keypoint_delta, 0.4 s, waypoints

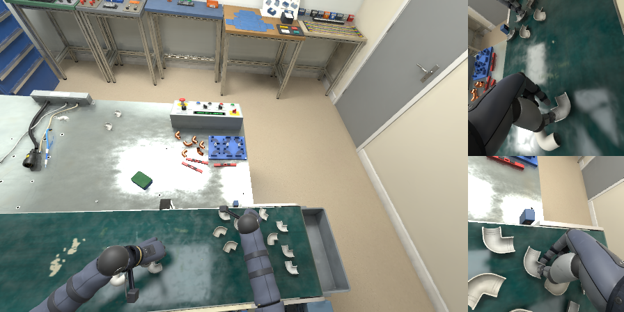R 150 860 220, -10 97 -20, 50 22 84, 0, tips 15 37 125, 17 52 126, 6 43 69, -10 41 61, -21 40 55. L -190 841 77, -20 97 -10, -83 -22 -51, 6, tips 15 -31 124, 16 -59 126, 7 -44 71, -10 -41 63, -22 -40 57. Base. Camera 1011, 11 83 55, 99 -13 0

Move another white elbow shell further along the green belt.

R479466490496499496500501504t500496500i499509500m500500502r500500502l500499503 L497468498503502504495499499t500499500i499498500m500500503r500500503l500500502 B500500499
